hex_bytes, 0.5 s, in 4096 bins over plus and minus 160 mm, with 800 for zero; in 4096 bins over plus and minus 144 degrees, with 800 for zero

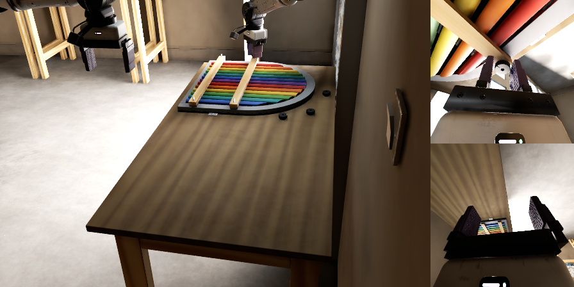R -280 371 1042, 0 100 0, -97 0 24, 94. L 127 607 1749, 0 100 0, -39 0 92, 33. Base. Camera 669, -3 50 86, 100 6 0

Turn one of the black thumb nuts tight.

8008008008008008000008067FE8177FE8004AEA72800800800
